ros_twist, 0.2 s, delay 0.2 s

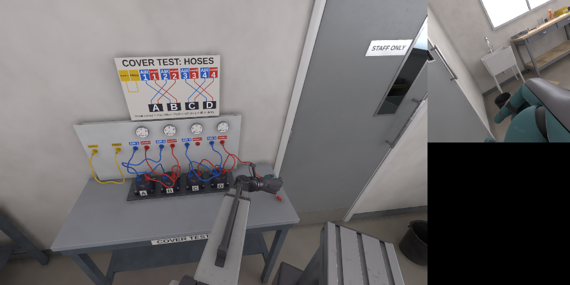R 2 -668 992, -9 -91 -41, -100 7 5, 8, tips 15 29 122, 16 67 123, 6 36 87, -9 31 78, -18 32 71. Base. Head -64 35. Camera -10 90 1696, 35 -74 -58, -90 -43 0

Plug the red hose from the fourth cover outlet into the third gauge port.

twist: {linear: {x: -0.009, y: 0.048, z: -0.028}, angular: {x: 0.02, y: -0.50, z: -0.65}}
gripper: {position: 0.008}
thumb: {thumb_x: 0.000, thumb_y: 0.000, thumb_z: 0.000}
index: {index_x: 0.000, index_y: 0.000, index_z: 0.000}
middle: {middle_x: 0.000, middle_y: 0.000, middle_z: 0.000}
ring: {ring_x: 0.000, ring_y: 0.000, ring_z: 0.000}
little: {little_x: 0.000, little_y: 0.000, little_z: 0.000}
cmd_vel: {linear: {x: 0.000, y: 0.000}, angular: {z: 0.00}}
head: {pan: 0.00, tilt: 0.00}
